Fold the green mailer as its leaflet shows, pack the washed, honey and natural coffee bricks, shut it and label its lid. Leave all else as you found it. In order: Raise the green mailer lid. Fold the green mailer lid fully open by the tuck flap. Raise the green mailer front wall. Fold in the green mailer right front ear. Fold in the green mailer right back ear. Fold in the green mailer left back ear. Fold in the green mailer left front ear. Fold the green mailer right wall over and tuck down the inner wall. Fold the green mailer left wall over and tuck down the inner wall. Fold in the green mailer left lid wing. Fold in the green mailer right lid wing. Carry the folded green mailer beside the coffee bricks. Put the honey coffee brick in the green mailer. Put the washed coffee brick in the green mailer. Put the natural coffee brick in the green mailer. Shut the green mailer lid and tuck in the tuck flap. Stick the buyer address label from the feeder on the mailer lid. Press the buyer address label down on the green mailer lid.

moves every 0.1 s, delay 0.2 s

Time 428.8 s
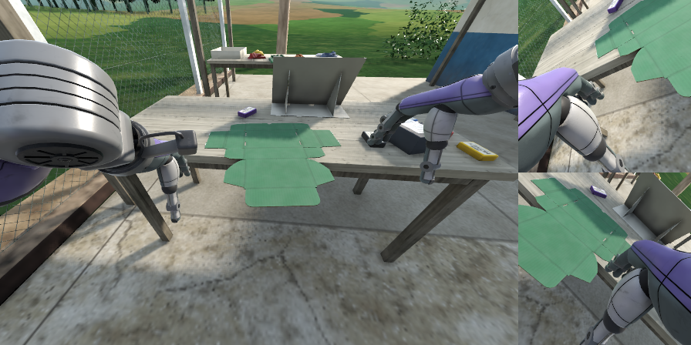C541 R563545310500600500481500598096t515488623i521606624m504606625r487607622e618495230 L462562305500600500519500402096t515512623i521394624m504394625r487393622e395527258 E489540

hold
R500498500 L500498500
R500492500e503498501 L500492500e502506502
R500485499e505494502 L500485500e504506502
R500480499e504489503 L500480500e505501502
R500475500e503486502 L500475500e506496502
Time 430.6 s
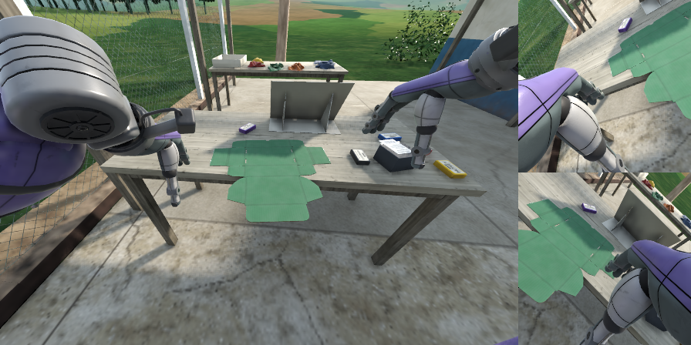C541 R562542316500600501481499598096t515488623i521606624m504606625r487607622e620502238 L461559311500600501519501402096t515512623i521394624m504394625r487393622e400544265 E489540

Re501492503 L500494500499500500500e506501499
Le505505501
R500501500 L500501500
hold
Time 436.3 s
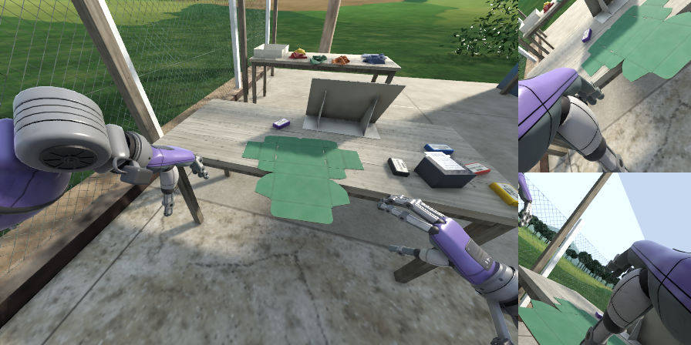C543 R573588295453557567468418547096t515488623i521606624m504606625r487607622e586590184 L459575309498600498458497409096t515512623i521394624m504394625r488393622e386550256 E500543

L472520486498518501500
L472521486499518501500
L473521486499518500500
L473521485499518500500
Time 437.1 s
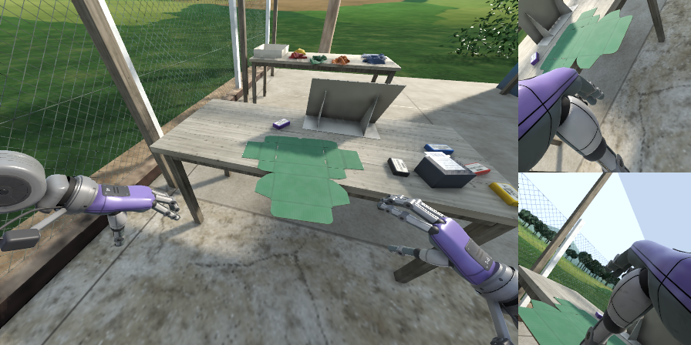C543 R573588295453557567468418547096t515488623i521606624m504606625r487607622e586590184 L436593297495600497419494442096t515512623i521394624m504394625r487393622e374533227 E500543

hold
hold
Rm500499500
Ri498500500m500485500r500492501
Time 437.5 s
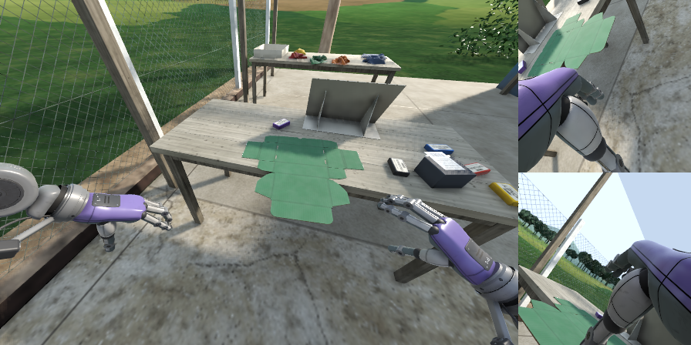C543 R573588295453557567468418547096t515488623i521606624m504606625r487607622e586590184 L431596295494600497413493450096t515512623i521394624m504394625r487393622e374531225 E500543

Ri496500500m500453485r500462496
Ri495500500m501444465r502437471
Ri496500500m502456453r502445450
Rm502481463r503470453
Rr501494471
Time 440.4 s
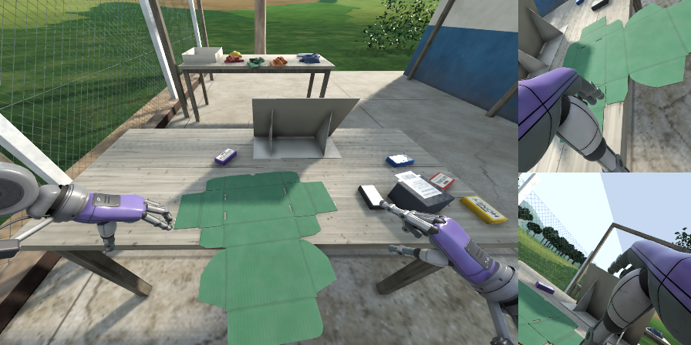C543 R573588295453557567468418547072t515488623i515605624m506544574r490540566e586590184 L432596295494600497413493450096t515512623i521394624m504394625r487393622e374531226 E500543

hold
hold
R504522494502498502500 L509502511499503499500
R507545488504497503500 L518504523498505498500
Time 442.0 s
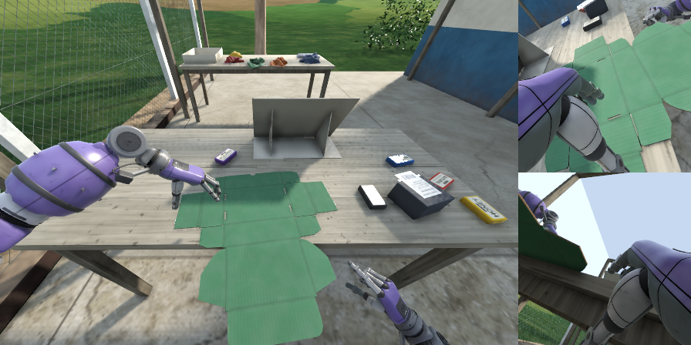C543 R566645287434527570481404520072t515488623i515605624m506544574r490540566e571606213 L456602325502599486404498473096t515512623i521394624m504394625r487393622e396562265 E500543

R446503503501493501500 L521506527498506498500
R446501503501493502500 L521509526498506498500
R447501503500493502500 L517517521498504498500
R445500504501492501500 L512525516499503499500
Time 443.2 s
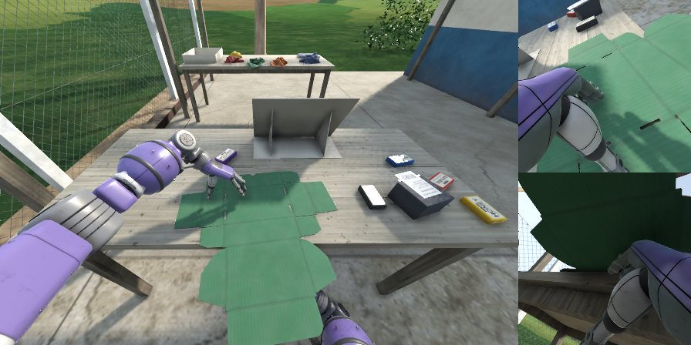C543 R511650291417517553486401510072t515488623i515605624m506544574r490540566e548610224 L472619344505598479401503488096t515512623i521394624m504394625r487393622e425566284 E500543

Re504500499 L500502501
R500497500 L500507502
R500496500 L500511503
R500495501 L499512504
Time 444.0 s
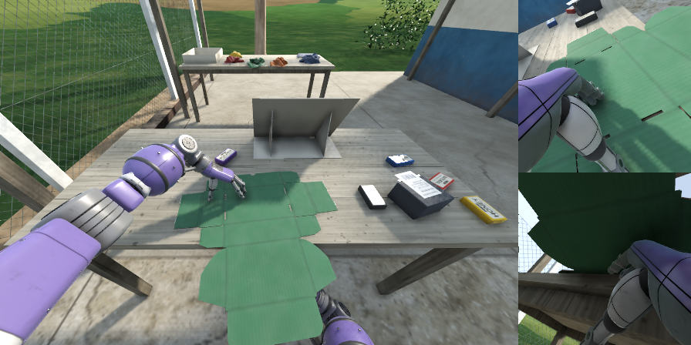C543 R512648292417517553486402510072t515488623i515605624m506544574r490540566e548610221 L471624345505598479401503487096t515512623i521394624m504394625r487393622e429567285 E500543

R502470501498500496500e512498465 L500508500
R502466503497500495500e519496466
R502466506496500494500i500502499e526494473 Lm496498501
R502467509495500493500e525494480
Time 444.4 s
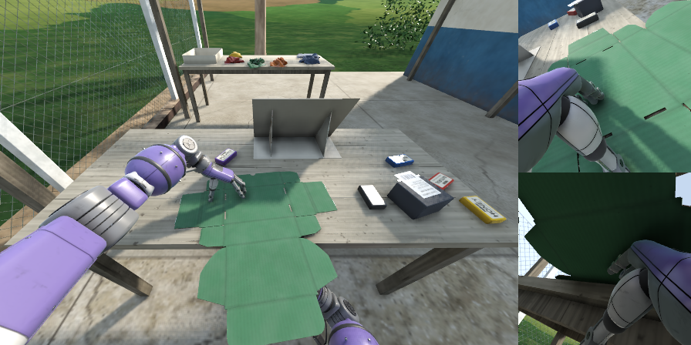C543 R512640292418521553482402511071t515488623i515604624m506544574r490540566e551609211 L471624347507598480401505488096t516513623i521394624m507395624r487393622e431566287 E500543

R502469511494500490500i500505498e523494485 Lt498499500m495497501
R503472512492500487500i499507498e526493490 L499508500m495497501
R503474514491500486500i499508498e532491497 Lm494497501
R503475515490500485500 Lm494497501
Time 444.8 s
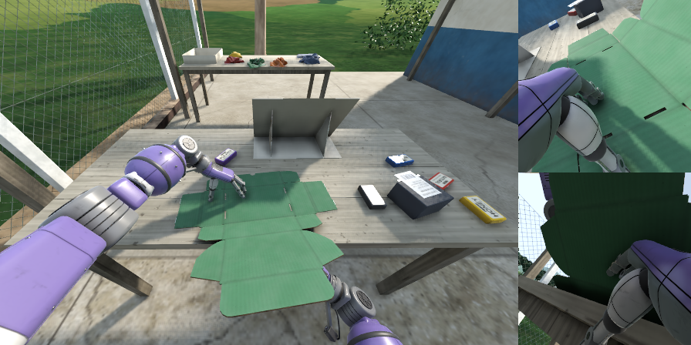C543 R513627295421535550470406519069t515488623i516601625m506544574r490540566e562607202 L471624347507598480401505488096t516513623i521394624m506395625r487393622e430566287 E500543

R502475518490500484500i500507497
R501476520490501485500 Lm495498501
R501477525491501485500i500507497
R500480528491500486500
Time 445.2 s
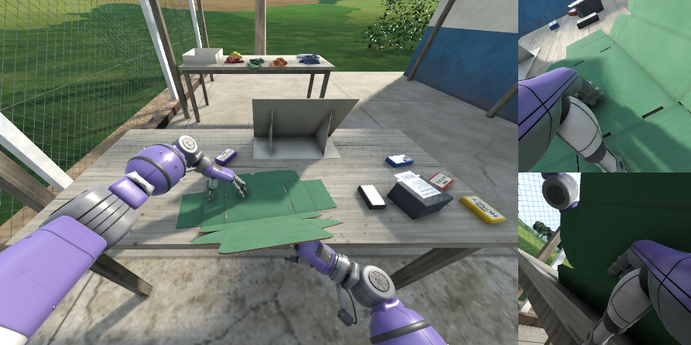C543 R514618300432559543450419531071t515488623i515604624m506544574r490540566e578602204 L471624347507598480401505488096t515512623i521394624m504393625r487393622e431566287 E500543

R499485531491500487500
R498489534491501488500i499507497 Lm498499501
R498496534491501488500
R498500536491501488500
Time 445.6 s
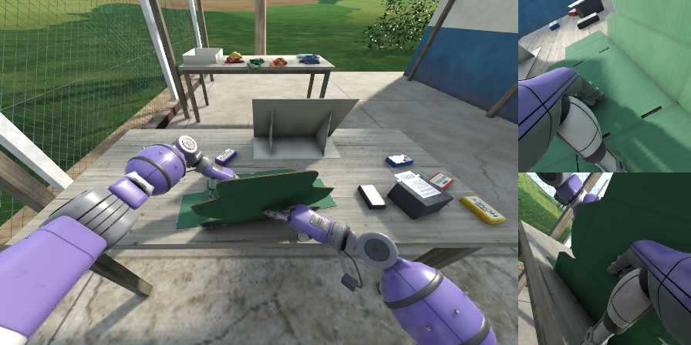C543 R515610311446577534434436540072t515488623i516606624m506544574r490540566e594595223 L471624347507598481401505488096t515512623i521394624m502393625r487393622e431566287 E500543

R497506534492501488500i498502499 Lt499501499m499499501
R497510533492501487500i498500499
R498510525493501490500i498499500 Lt499500499
R499506513i498497501 Lt499499500
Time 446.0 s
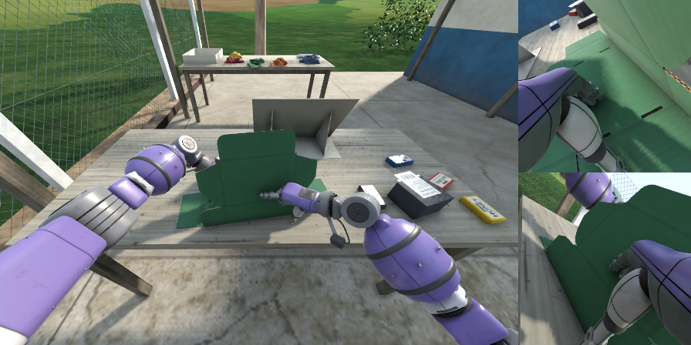C543 R514610325461589525425454548074t515488623i516610622m506544574r490540566e591594242 L471624347507598481401505487096t515512623i521394624m503393626r487393622e431566287 E500543

R500503504499500498500i498496502 Lt498497501m499500500
Ri499495502 Lt498496501
Ri499494502 Lt499495501
Ri500495501
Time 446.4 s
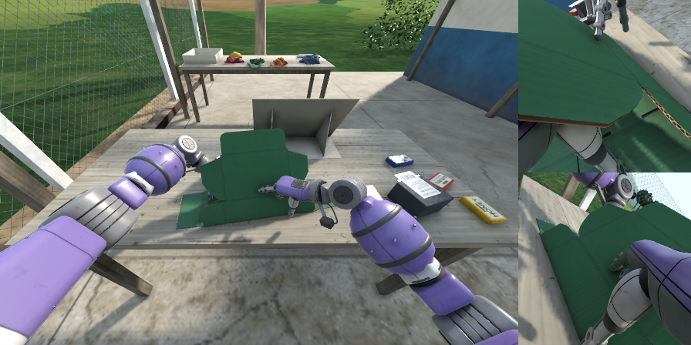C543 R514612331470593519421464550074t515488623i515611621m506544574r490540566e587592251 L471624347507598481401505487096t515512622i521394624m503393626r487393622e431566287 E500543

R500501501i500497501 Lm499501501
hold
R501498492502500504500i500502499
R503492476506500510500i500503499 Lm499503502
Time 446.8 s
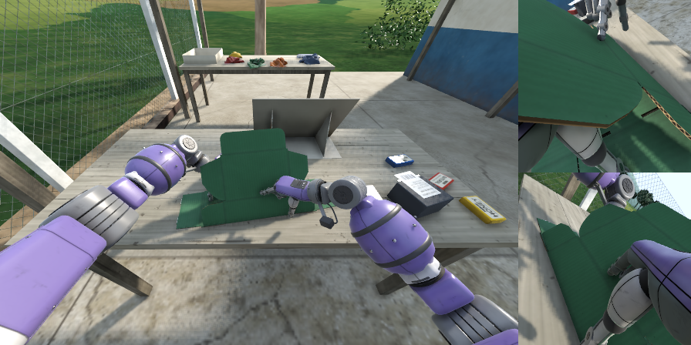C543 R514612331470593520421464550070t515488623i515602625m506544574r490540566e587592251 L471624347506598481401504487096t515511623i521394624m504392625r487393622e431566287 E500543

R504491462509500515500i500504498 Lt498496501
R504496456510500517500i499506498e516506441
R503500466508500513500i499506498e509504453 Lm499503501
R502500485i500506498 Lm499503501
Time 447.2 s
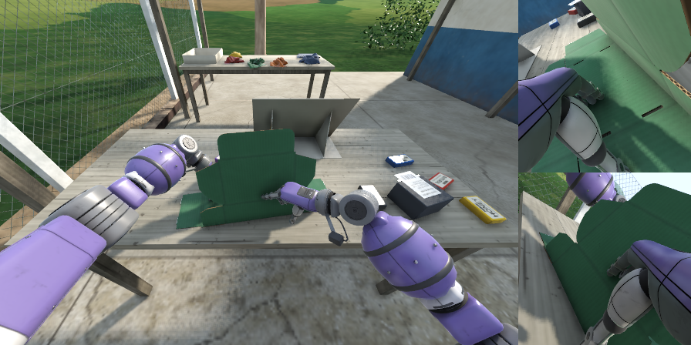C543 R515609321458587527427451547070t515488623i515601625m506544574r490540566e592594239 L471624347507598481401504487096t516511623i521394624m504392625r487393622e431566287 E500543

R501500497501500502500i500504498
R500500501i500503499
Lt498496501
Lm499504502
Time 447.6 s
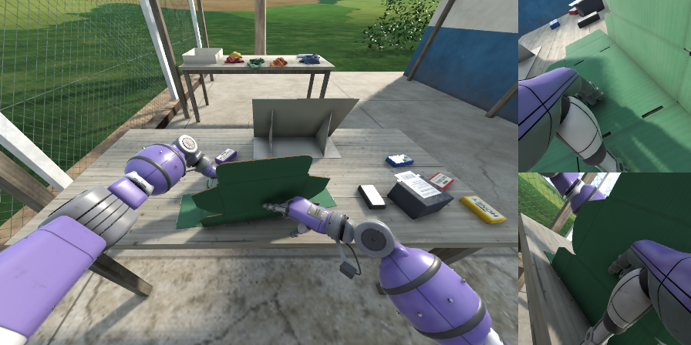C543 R515609313449579533433439543072t515488623i515606623m506544574r490540566e595594226 L471624347507598481401504487096t515511623i521394624m504393625r487393622e431566287 E500543

Ri500502499
hold
hold
R500505494502500503500i501500500 L500490498t499488502i500504501m500506500r500505500
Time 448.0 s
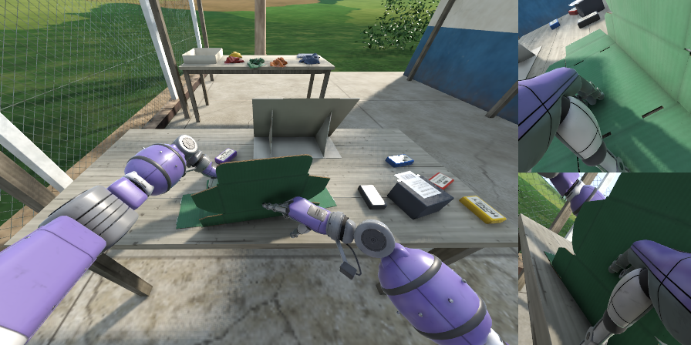C543 R515609313449579533433439543073t515488623i515607623m506544574r490540566e595594226 L471624347507598481401505487096t515511623i521394624m504393625r487393622e430566287 E500543

R500509487504500507500i500499500 L500471497499501502500t499484502i500510501m500511500r500510500e484490499
R501510483505500508500 L501454497501503502500t501485501i500512501m501510499r500512500e482483501
R501510483505500508500 L503450494502507502500t501489500i500512500m500511500r500512500e485482502
R501510484505500508500i500500501 L506449491503512502500t500490500i500511500m500512500r500512500e491482504
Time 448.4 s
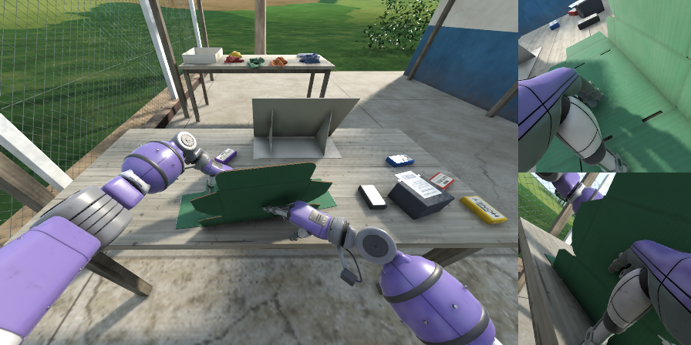C543 R515610310445576535436435541073t515488623i516607623m506544574r490540566e594595221 L471619346506598480401503488087t514502625i521399625m504399626r488398622e427565286 E500543

R500511484505500508500 L508449488504516502500t500488500i500511500m500512500r500512500e494481505
R500511487506500508500 L510451486504518502500t500493500i500512500m500512500r500512500e500480507
R499513490505501508500 L512457485503518502500t500496500i500511500m500512500r500512500e505481508
R499512493505501508500 L514459486502518501500t500498500i500505500m500505500r500505500e509480510
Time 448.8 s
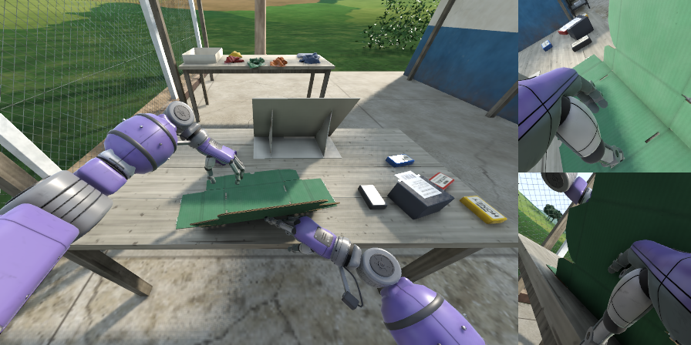C543 R515614303436566540444425536072t515488623i515606623m506544574r490540566e588598210 L473597343500599485400501503059t515488625i521414626m504414625r488413622e422557287 E500543

R498513493505500508500 L514460486502519501500i500505500m500505500r500505500
R498513493505499507500 L514462486501519502500t500497500r500502500
R498513493505500507500 L514461486501519502500t500494499i500505499m500503499e514475509
R499513493505500508500 L514461485502519501500t502478495i500513497m500508498e510469508
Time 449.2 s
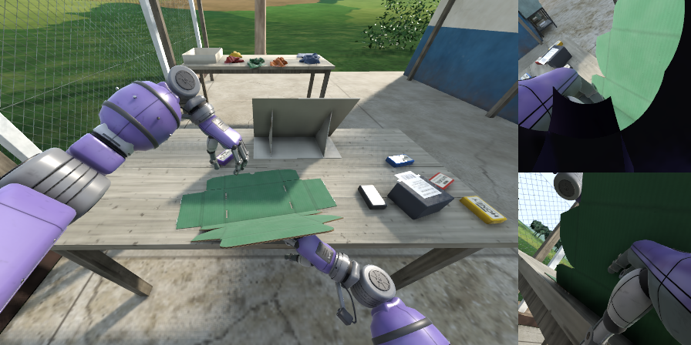C543 R514619300429554546455416530072t515488623i515606623m506544574r490540566e576603203 L478579337494599490405498530045t515483625i521424626m504423625r488423622e425549291 E500543

R498513493505500508500 L513462485502518501500t500499500i500499500m500501500e509466506
R498513494505500508500 L514465483502518502500t500505501i500496501m500499501e510466505
R498513493505500507500 L515469481503518502500e508467503
R499515491504499506500 L515475476504518502500e502471499
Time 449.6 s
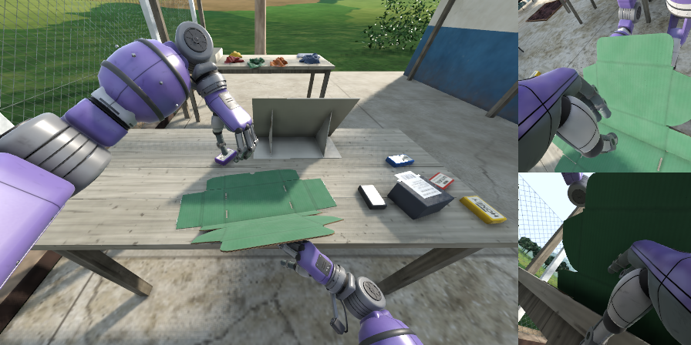C543 R513624297424542549465409523072t515488623i515606623m506544574r490540566e567605201 L484562331490599496417494555023t516469622i521433624m504430624r488425622e430536294 E500543

R500516489503499505500 L514482471506517502500e500475499
R501518487 L514491466507517502500e497485498
R502521485 L514498462508517502500e496492498
R502522483 L515504459509515502500
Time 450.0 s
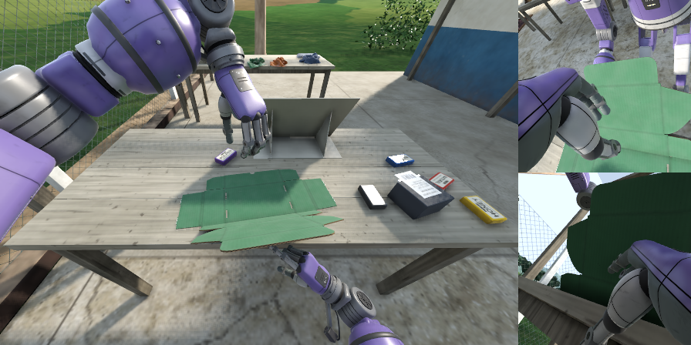C543 R513629293420531551474405517072t515488623i515606623m506544574r490540566e562607202 L490551321487599506435487574039t515480625i521426626m504426626r488425622e432524295 E500543

R502522483500499500500 L515508457510515503500
R502522483500498500500 L514511457510515503500
R503522484 L515510456510515502500e508498502
R503522484499499499500 L514510455510515502500e511494502
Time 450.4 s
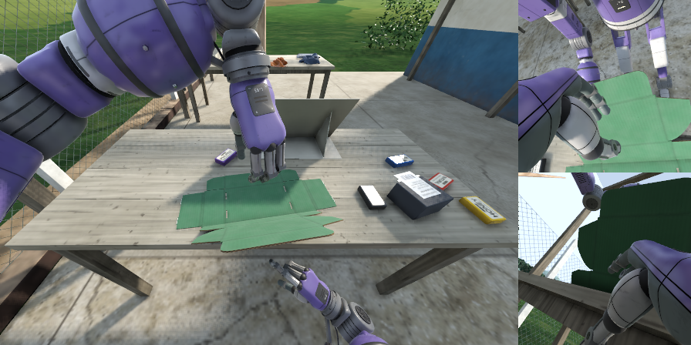C543 R514639286419530551474405516072t515488623i515606623m506544574r490540566e560607202 L496553305486596523455473585039t515481625i521426626m504426626r488425622e430522294 E500543

R502521483e500501500 L514510455510515502500e516492503
R502521483500499500500e501501505 L514511455510516503500e523491504
R502521484 L513510458509515503500e527491504
R502513491500499500500 L508506474505509501500
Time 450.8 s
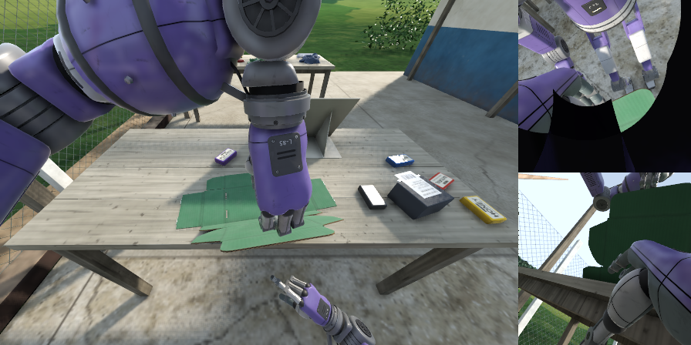C543 R515647279419531550474405516072t515488623i515606623m506544574r490540566e560607202 L502556286490591541476458587040t515481625i521426626m504426626r488425622e435519295 E500543

L503502491
hold
hold
hold
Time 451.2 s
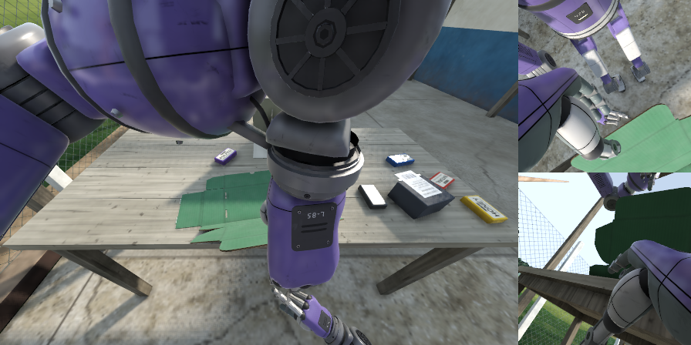C543 R515652275418530549474405515072t515488623i515606623m506544574r490540566e560607203 L506558275494586550489449586040t515481625i521426626m504426626r488425622e442516296 E500543

R500500499 L500500500500500500500
hold
hold
hold
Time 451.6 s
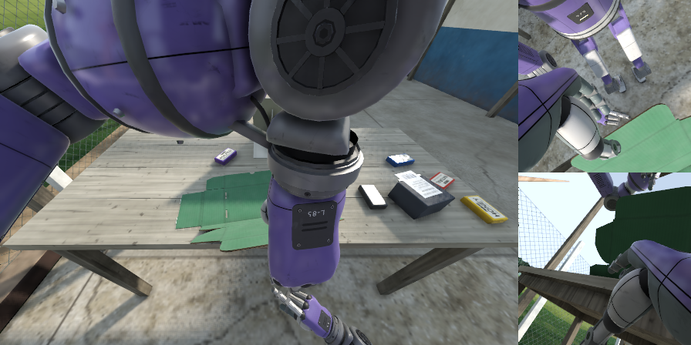C543 R515652274418530549474405516072t515488623i515606623m506544574r490540566e560607203 L506558275494587550489450586040t515481625i521426626m504426626r488425622e442516296 E500543

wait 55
L503512502500499500500
L506524505500498500500
L505526509500498500500
L502522511
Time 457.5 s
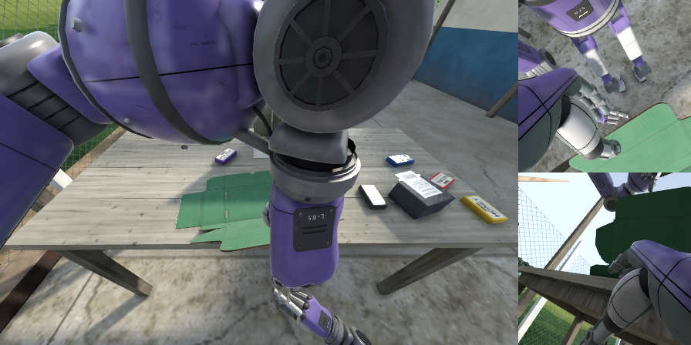C543 R515652274418530549474405516072t515488623i515606623m506544574r490540566e560607203 L507562276493587549488450586040t515481625i521426626m504426626r488425622e443518296 E500543

L500519512
L498517512
L499510508
L499504503
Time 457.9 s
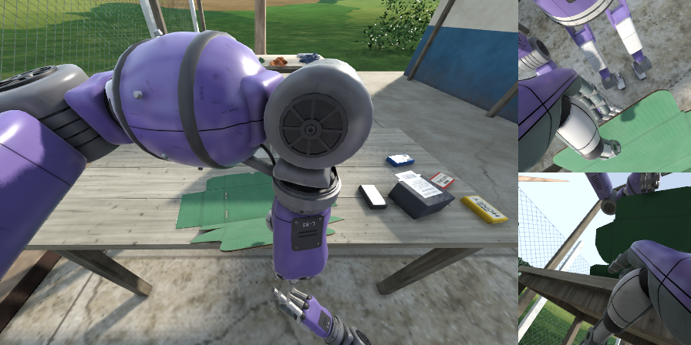C543 R515652274418530549474405516072t515488623i515606623m506544574r490540566e560607203 L508571280493587549487450586040t515481625i521426626m504426626r488425622e442524297 E500543

hold
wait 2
Lt500494500i500505500m500505500r500505500
hold
Lt500494500i500506500m500506500r500505500
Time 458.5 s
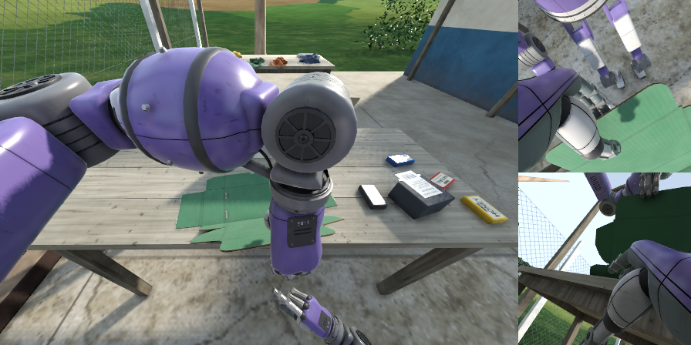C543 R515652274418530549474405516072t515488623i515606623m506544574r490540566e560607203 L507573282493587549487450586040t515481625i521426626m504426626r488425622e441526297 E500543

Lt500495500i500506500m500506500r500505500
Lt500495500i500506500m500506500r500505500
Lt500495500i500506500m500506500r500505500
Lt500495500i500506500m500506500r500505500
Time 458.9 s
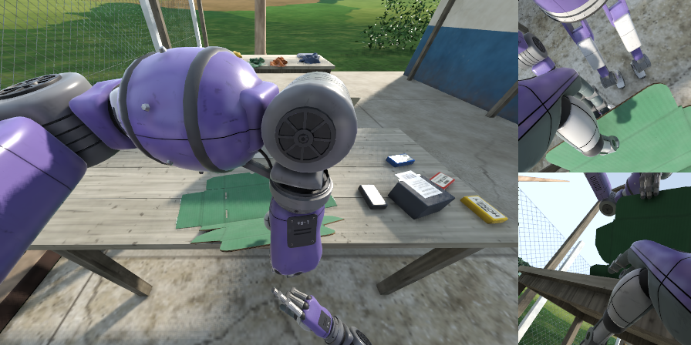C543 R515652274418530549474405516072t515488623i515606623m506544574r490540566e560607203 L507573282493587549487450586027t515474625i521432626m504433626r488431622e441526297 E500543

Lt500495500i500506500m500506500r500505500
Lt500495500i500506500m500506500r500505500
Lt500495500i500506500m500506500r500505500
Lt499495500i500506500m500506500r500505500
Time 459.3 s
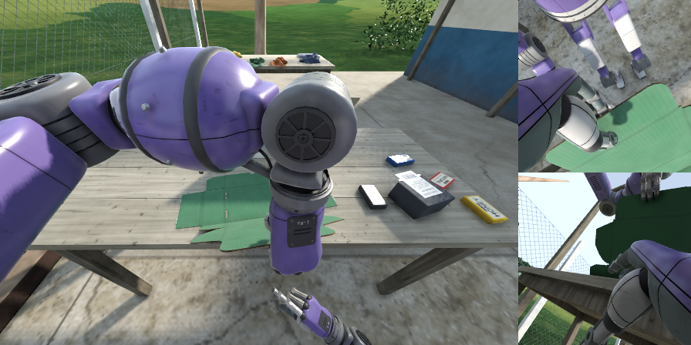C543 R515652274418530549474405516072t515488623i515606623m506544574r490540566e560607203 L507573282493587549487450586013t515468625i521440626m504440626r488437622e441526297 E500543

Lt499494500i500506500m500506500r500505500
Lt500494499m500504499r500505500
Lt500497499i500503499m500502499r500507500
Lt501489496i499507497m500504498r500508500
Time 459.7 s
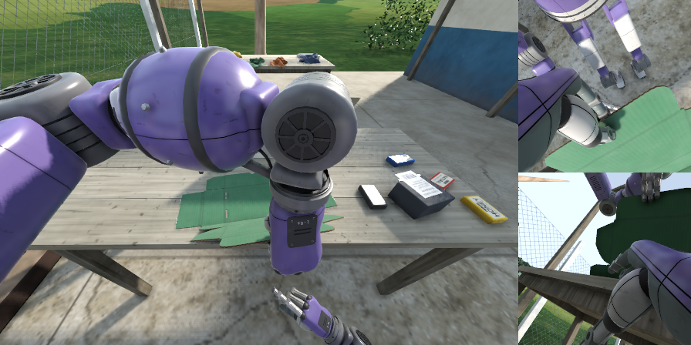C543 R515652274418530549474405516072t515488623i515606623m506544574r490540566e560607203 L507573282493587549487450586001t515463625i521446626m504447626r488443622e441526297 E500543

Lt502481492i499511495m501506497
Lt503477490i499512494m501506496r501504498
Lt503476490i499512495m501507496r501506497
Lt503477491m500506497
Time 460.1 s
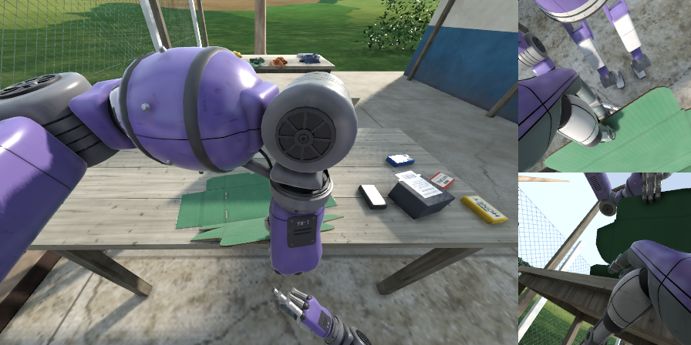C543 R515652274418530549474405516072t515488623i515606623m506544574r490540566e560607203 L507573282493587549487450586000t515462625i521449625m504448626r487449623e441526297 E500543

L504498502499497500500t502478491r501505498
L514492510496491499500e509493500
L523486517493486498500e513495501
L527484521491483497500e516496501
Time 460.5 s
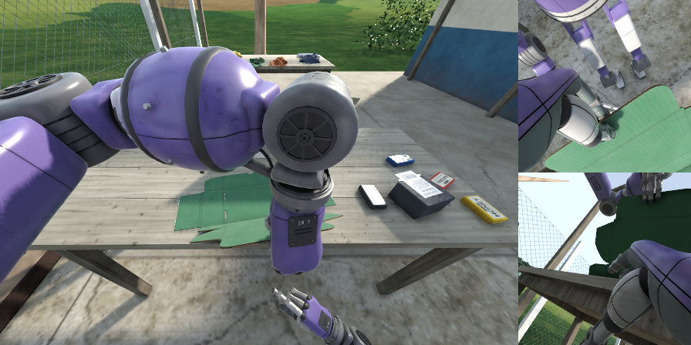C543 R515652274418530549474405516072t515488623i515606623m506544574r490540566e560607203 L508573282492587549486450586000t515461624i520449625m504448625r487449623e442526297 E500543

L524485521491483497500
L519485523493483496500
L515487524493483495500
L512489524493483495500
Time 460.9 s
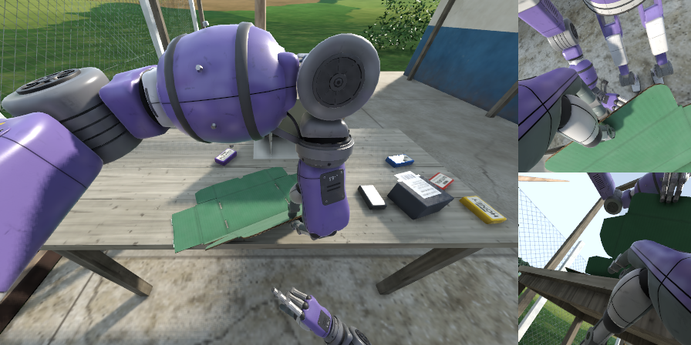C543 R515653275418530549474405516072t515488623i515606623m506544574r490540566e560607204 L518567290485592536465461585000t515461624i520448626m504448625r487449623e448525297 E500543

L513490522494483496500
L517494515497482497500r501505497
L520498509499481499500
L520500507501481500500
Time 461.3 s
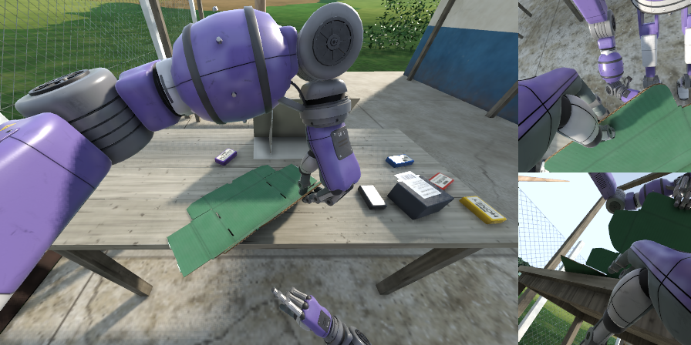C543 R515653275418530549474405516072t515488623i515606623m506544574r490540566e560607204 L524563299484596521442473577000t515461624i520448626m504449625r488449623e451525298 E500543

L519500508501481500500e509493499
L518500509501481499500e508492499
L516500510500481499500
L514500512500481499500
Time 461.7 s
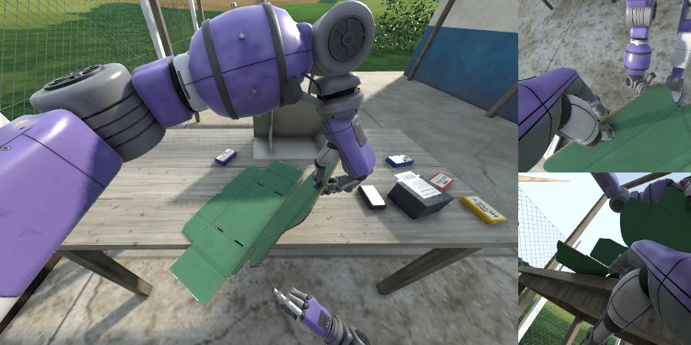C543 R515653275418530549474405516072t515488623i515606623m506544574r490540566e560607204 L532562303479596515423474558000t515461624i520448626m504449625r488450622e455523297 E500543

L512500514500481500500
L511500516501481500500
L509500517501481500500
L506500521501481500500
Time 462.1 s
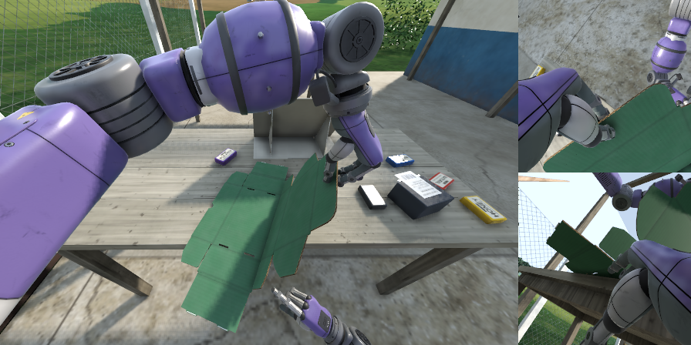C543 R515653274418530549474405516072t515488623i515606623m506544574r490540566e560607204 L538562307475597509410474535000t515461624i520448626m504449625r488450622e459521297 E500543

L504499525500481499500
L502499526500481499500e504494499
L500500526500481500500
L498500525501481500500
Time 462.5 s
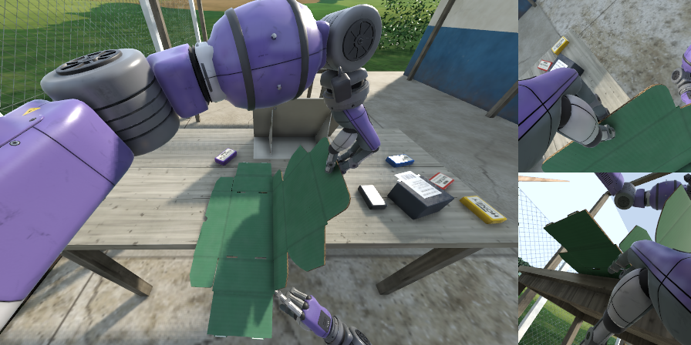C543 R515653274418530549474405516072t515488623i515606623m506544574r490540566e560607204 L541562316474597502404474508000t515461624i520448626m504449625r488450622e462520296 E500543

L496500524501481500500
L493500524500481500500m500505498r500503498
L492500523500481500500
L491499521501481500500
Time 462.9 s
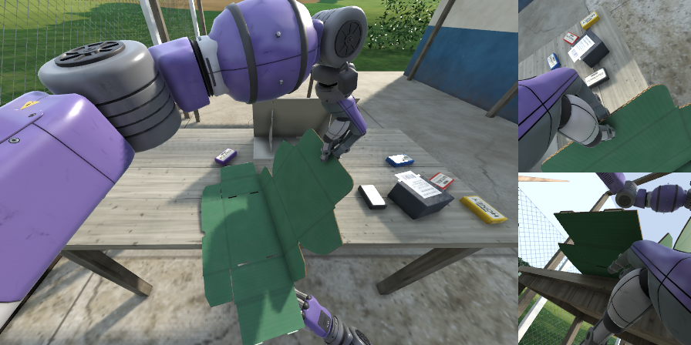C543 R515653274418530549474405516072t515488623i515606623m506544574r490540566e560607204 L540562326474597495405474481000t515461624i520448626m504449625r488450621e463518296 E500543

L489499520501481500500
L486500519500481500500e492494500
L483501517500481500500
L482500516501481500500
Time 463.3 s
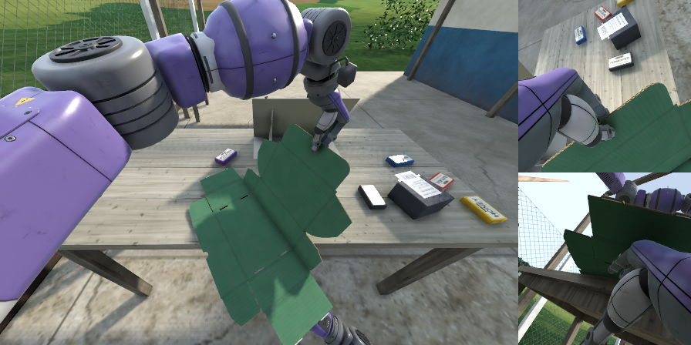C543 R515653274418530549474405516072t515488623i515606623m506544574r490540566e560607204 L536562335477597488414474455000t515461624i520448626m503449625r487450621e462518296 E500543

L481500516501481500500
L480500515500481500500i500514494r501502499
L478500515500481500500
L477501517500481500500
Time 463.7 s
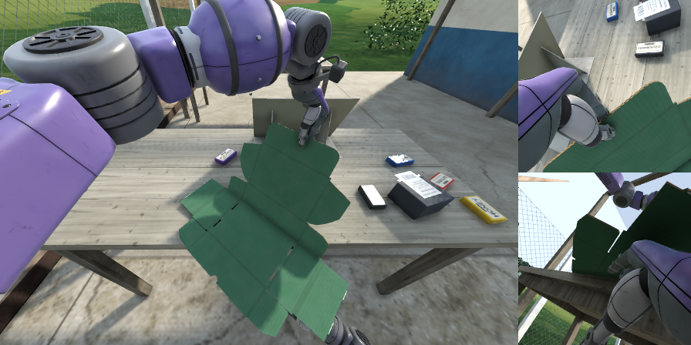C543 R515653274418530549474405516072t515488623i515606623m506544574r490540566e560607204 L529562342481597482430474433000t515461624i520448626m503449625r487451621e458516296 E500543

L477503520500482500500i498512495r500502499
L478506524500481500500
L477507527500481500500e502501500
L474508527500481500500
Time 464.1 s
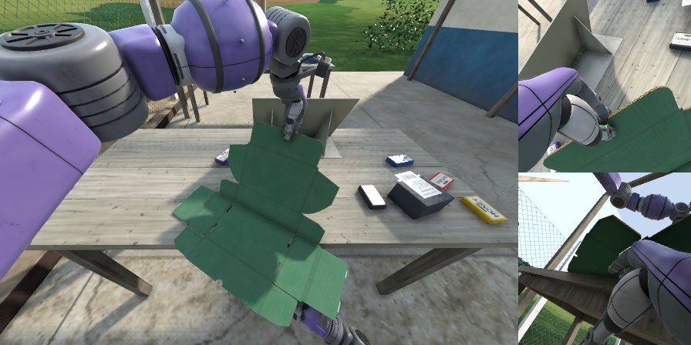C543 R515653274418530549474405516072t515488623i515606623m506544574r490540566e560607204 L520562350487597477451474417000t515461624i523449626m503449626r488449621e454515296 E500543

L471508526500481500500
L469509523500481501500
L471508519501483501500
L483505511501490500500
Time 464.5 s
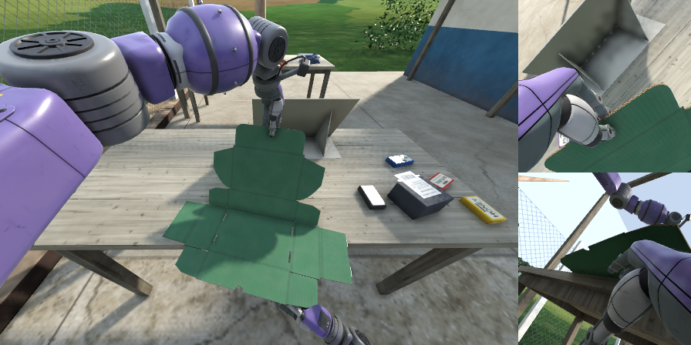C543 R515653275418530549474405516072t515488623i515606623m506544574r490540566e560607204 L509566361494596474476474406000t515461624i523448626m503449626r487448621e454517297 E500543

hold
L500500500
hold
hold
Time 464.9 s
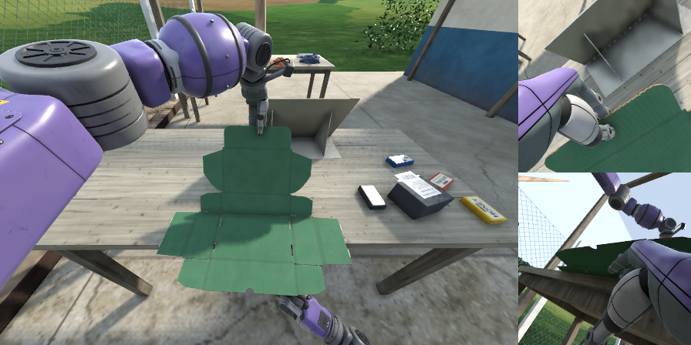C543 R515653275418530549474405516072t515488623i515606623m506544574r490540566e560607204 L502568366498597474492474404000t515461624i523448626m503448626r487448622e453519297 E500543

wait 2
Lr501505498
hold
L500500501500499501500
L498500504500496501500
L497500506500494500500
hold
